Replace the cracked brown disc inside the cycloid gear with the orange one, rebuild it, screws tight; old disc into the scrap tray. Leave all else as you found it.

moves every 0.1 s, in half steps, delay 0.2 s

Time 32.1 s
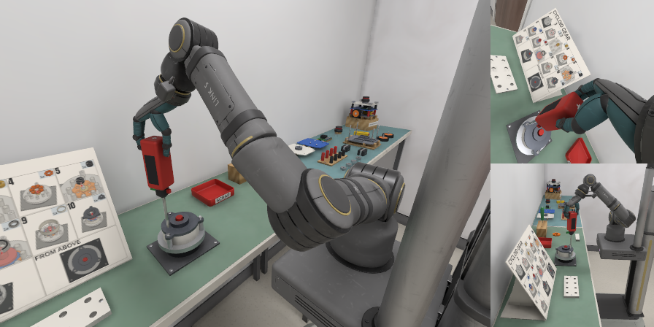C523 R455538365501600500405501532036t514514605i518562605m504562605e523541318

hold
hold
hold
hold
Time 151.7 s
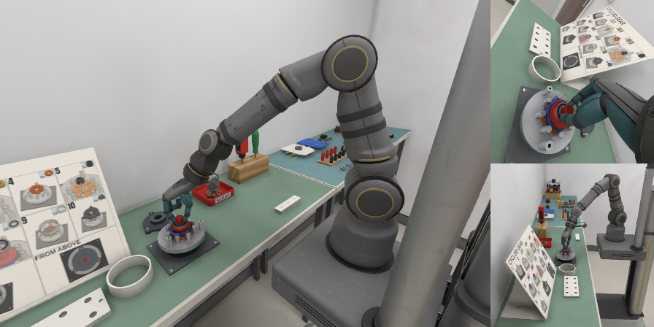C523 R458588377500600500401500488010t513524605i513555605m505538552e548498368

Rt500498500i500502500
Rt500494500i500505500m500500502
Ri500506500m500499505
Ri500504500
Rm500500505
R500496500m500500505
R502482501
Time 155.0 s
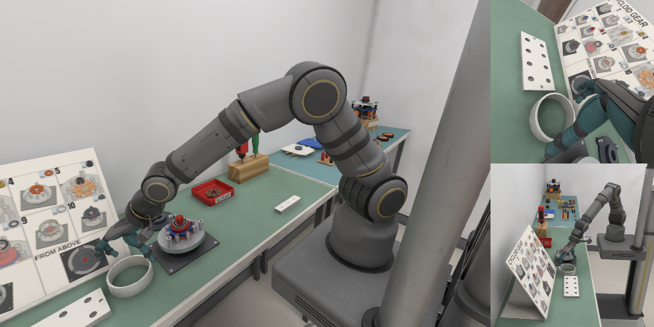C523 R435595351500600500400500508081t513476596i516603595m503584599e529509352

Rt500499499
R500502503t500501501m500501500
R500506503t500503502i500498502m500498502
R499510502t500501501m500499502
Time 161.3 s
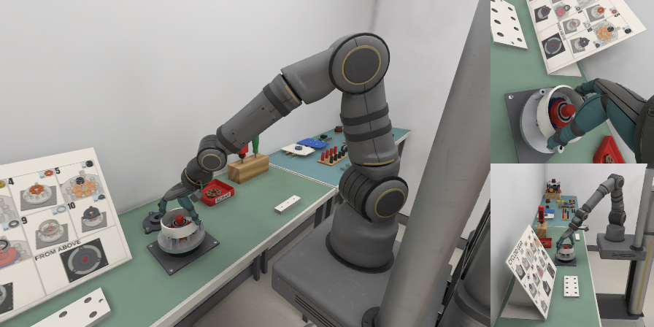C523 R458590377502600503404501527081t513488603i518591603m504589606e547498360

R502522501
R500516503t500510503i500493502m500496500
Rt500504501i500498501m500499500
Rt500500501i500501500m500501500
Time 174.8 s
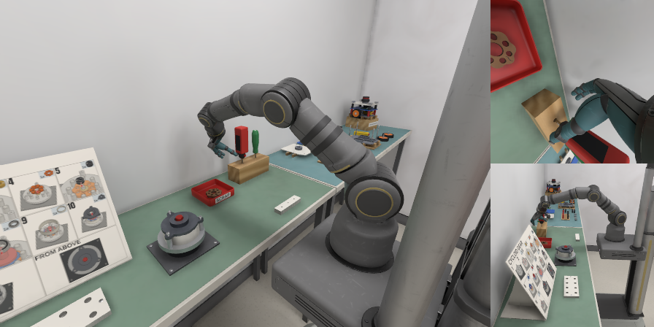C523 R488580471566571524439533572078t513494604i518585605m503585605e523519385

hold
R505500504
hold
hold
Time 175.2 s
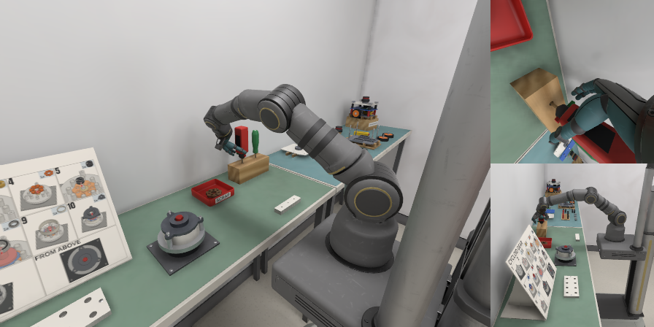C523 R494581477571566522445534576079t513494604i518585605m503585605e522521387

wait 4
R507500495
R513500490
R517500486
R517498486
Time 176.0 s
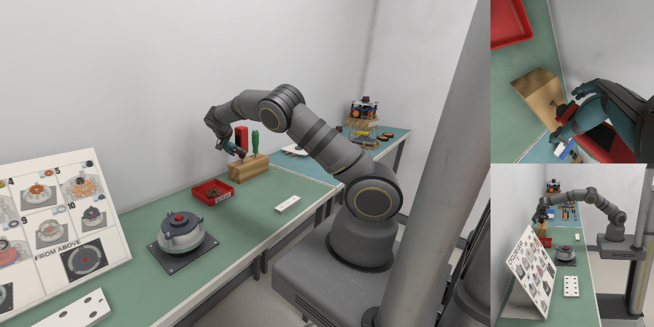C523 R495581476571566522445534576079t513494604i518585605m503585605e522520386

R517498486
R515498486
R512500489
R505500497
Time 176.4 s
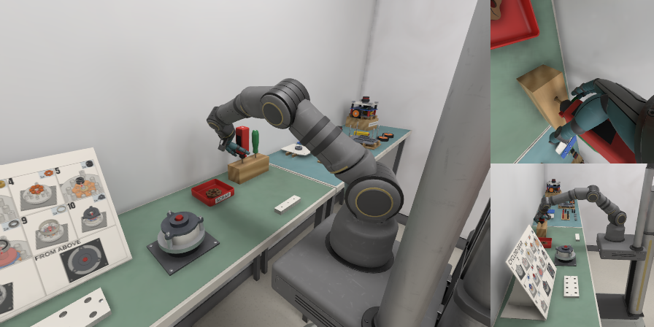C523 R497581474571566523445533576081t513494604i518585605m503589605e524517384

R491496511
R479492519499498502500m500498500
R472480508498488509500
R471468488494476516500t500501500i500499500
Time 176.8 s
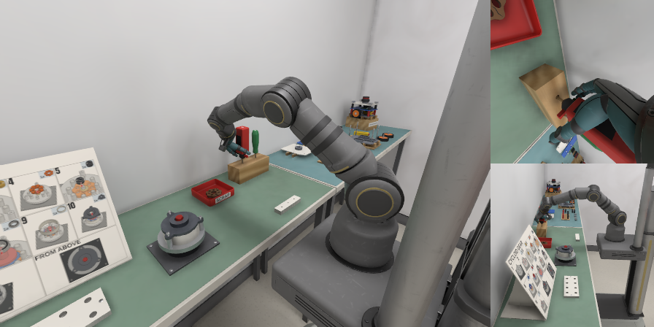C523 R496580474571566522445534576079t513494604i518585605m503585605e523518385

R471456470491470523500
R471450460487468528500t500502500i500499500
R473444458484468531500t500501500i500499500m500499500
R477436459481472531500t500501500
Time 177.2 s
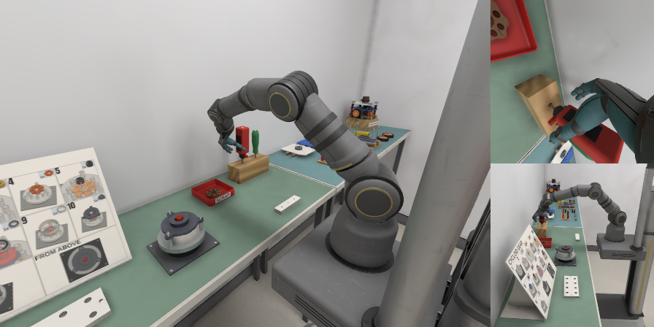C523 R491574471559575529430530565076t513495604i518584605m503584605e530511383

R488426474479478534500i500499500m500498500
R501416496477488536500t500501500i500499500m500498500
R517416520476498537500t500501500i500499500
R530424536476508537500i500499500
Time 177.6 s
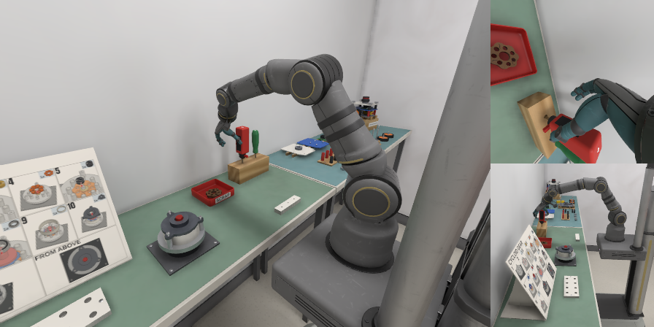C523 R487563466539588527417521552074t513496604i518582605m503583605e541504382

R535436545476516537500t500501500i500499500m500499500
R538446548477522536500
R537456550481526534500t500501500i500499500m500499500
R536468547483528533500t500501500
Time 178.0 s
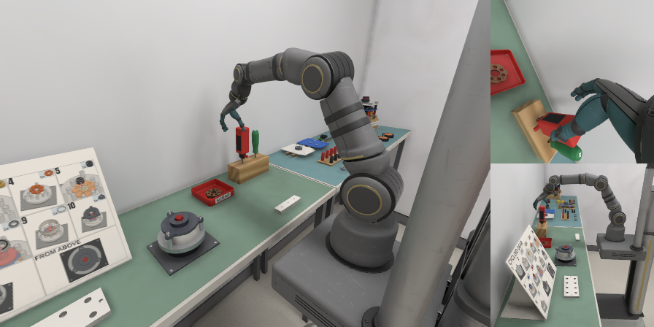C523 R492552472521597512418510556071t513497604i518581605m503581605e546504387

R532490540485528530500i500499500m500499500
R527508531488524526500
R517512520493516518500
R508508509498508509500
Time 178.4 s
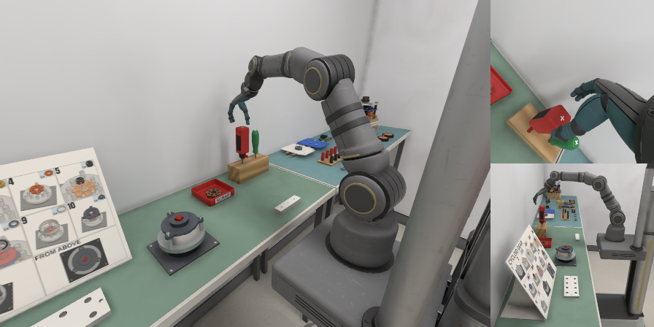C523 R496548478506600502425503566069t513498604i518580605m503581605e548505391

R502502504500504503500
hold
hold
hold
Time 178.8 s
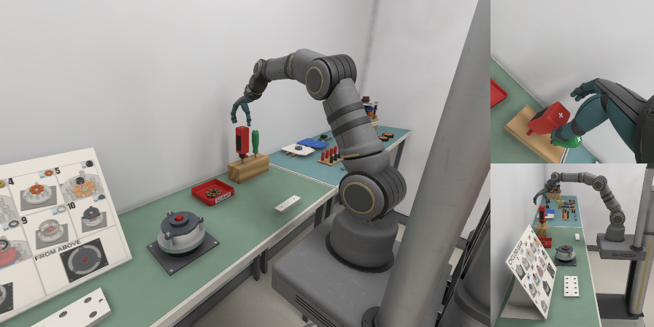C523 R497550480500600500429500570069t513498604i517580605m503581605e549505391

R505506497502502501500m500499500
R508514491503504503500t500503500i500498500m500497500
R508524491t500506500i500496500m500498500
R505530494t500502500i500497500m500498500
R501534498t500505500i500496500m500498500
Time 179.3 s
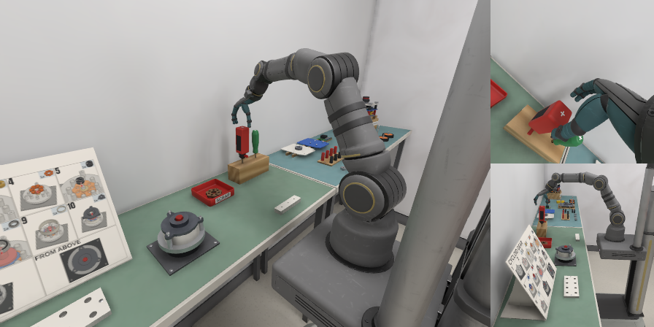C523 R498552478499600501430498572064t513501604i517578605m503578605e550504389

R500536500t500513500i500491500m500494500
R500536500t500503500i500497500m500496500
R502532501t500509500i500494500m500496500
R502524501t500495500i500503500m500499500
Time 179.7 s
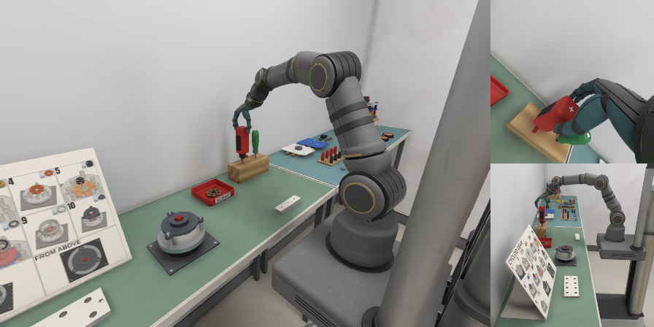C523 R498558478499600501430498572050t513510605i517571605m503574605e550504389

R499516502t500496500
R499508502i500503500
hold
hold
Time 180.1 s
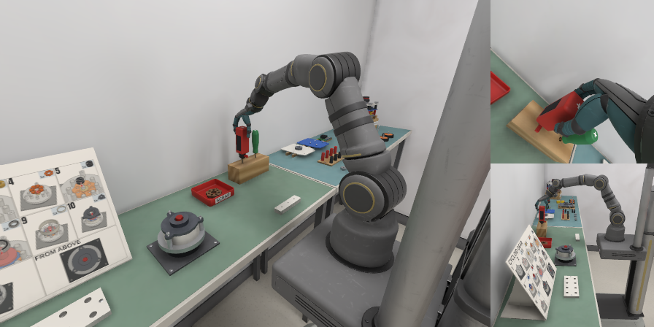C523 R498561478499600501430498572054t513507605i517573605m503573605e550504390

Rt500502500i500497500m500497500
Rt500505500i500495500m500495500
Ri500495500m500495500
Rt500504500i500495500m500495500
Rt500504500i500495500m500495500
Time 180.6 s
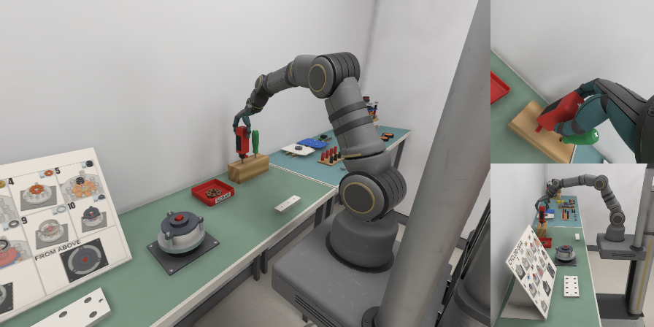C523 R498561478499600501430498572048t513509605i517570605m503569605e550504390

Rt500504500i500495500m500495500
Rt500504500i500495500m500499500
Rt500501500i500499500
Rt501514498i500492499m500495499
Rt502527493i500483496m500490497
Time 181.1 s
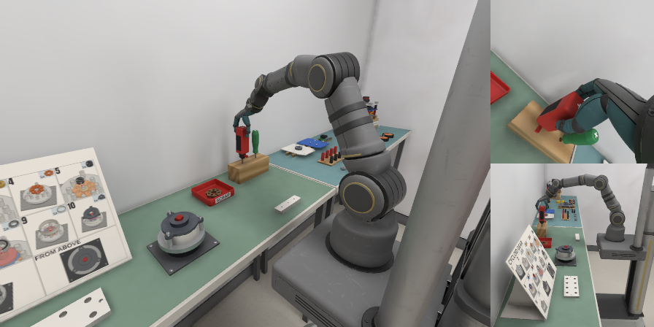C523 R498561478499600501430498572038t513514605i518564605m503565605e550504390

R501496498t503535488i500476493m500487496
R500474500
R500446500t503535487i499475492m501485496
R502414501502500501500
R501400498
R496414486
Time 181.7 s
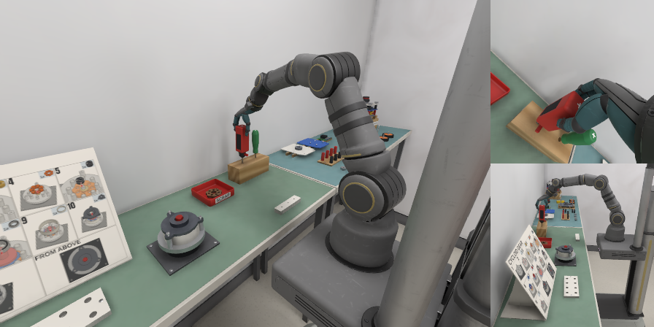C523 R498556478499600501430498572036t513515605i518563605m504564605e550503389

R489436467
R479458435
R470470403498500499500
R462474381
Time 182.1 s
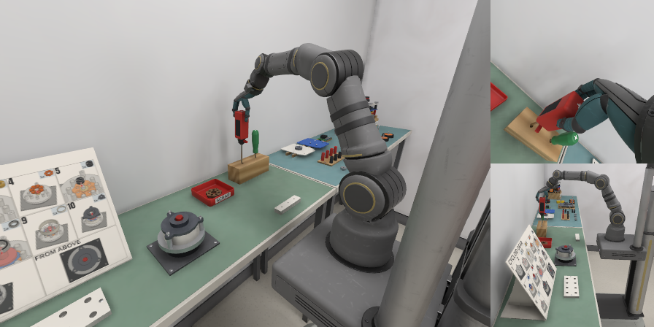C523 R497543475498600502430498572036t513515605i518563605m504564605e552501385

R459478373
R459480370
R459480370
R460482368
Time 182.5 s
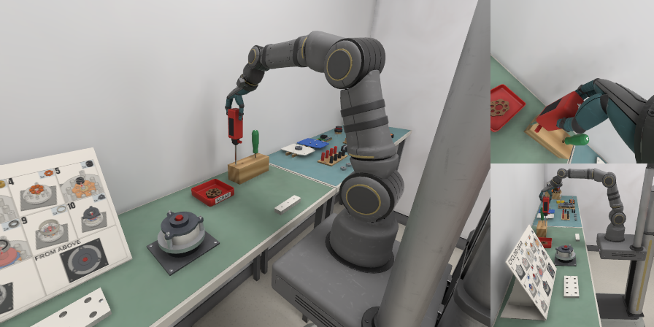C523 R491539456499600502430498572036t513515605i518563605m504564605e558496373

R460484368
R463488368498498499500
R464488367
R465492368
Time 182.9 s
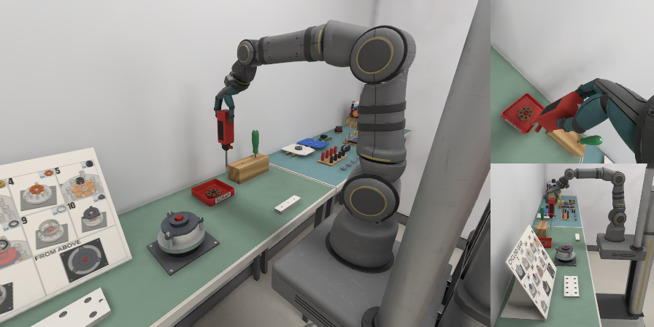C523 R484537433499600502430498572036t513515605i518563605m504564605e565495365

R467494366
R467498366498498499500
R470500366
R471502368497498500500
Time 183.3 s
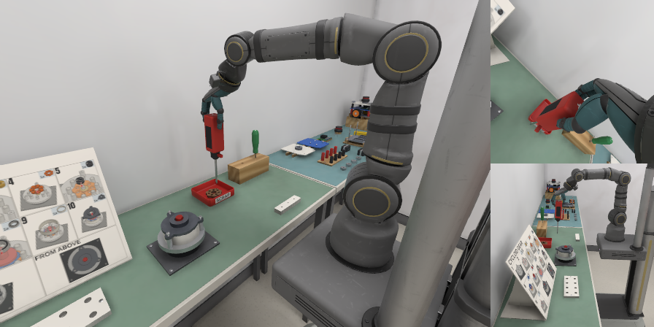C523 R478536410499600501430499571036t513515605i518563605m504564605e570495360

R473502372497498500500
R479506395
R483508425
R491512458
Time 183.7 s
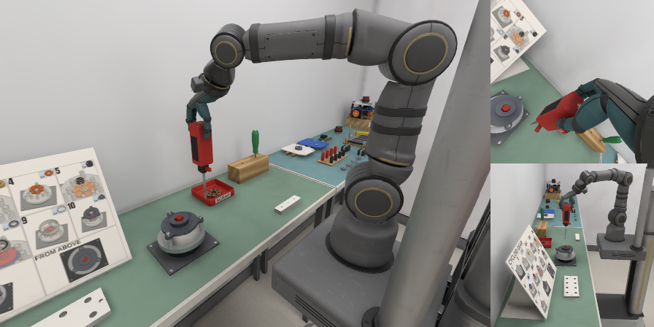C523 R472536388500600501429499570036t513515605i518563605m504564605e571495358

R496512483
R500508497
Rt504535486
hold
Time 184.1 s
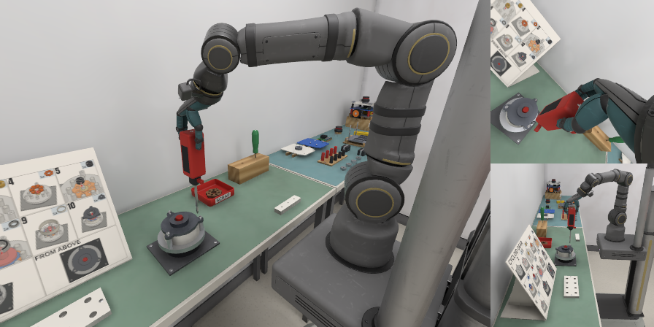C523 R471539380500600500429500570036t513515605i518563605m504564605e570495358

hold
hold
hold
hold
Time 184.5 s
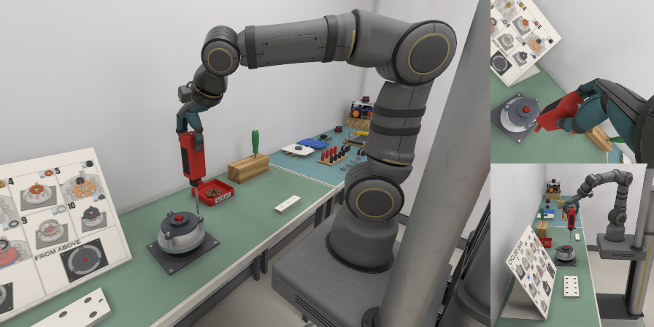C523 R471539380500600500429500570036t514515604i518563605m504564605e570495358

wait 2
R500500506501500498500
R500504506503500497500
hold
R500504503
R502504501
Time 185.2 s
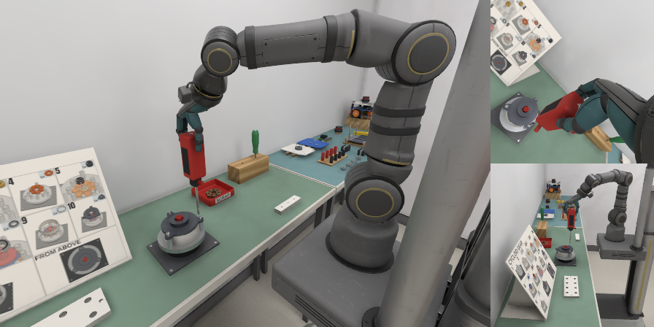C523 R471540380501600501429500570036t514515604i518563605m504564605e570495358

R502506501
R502504501
R500502503
hold
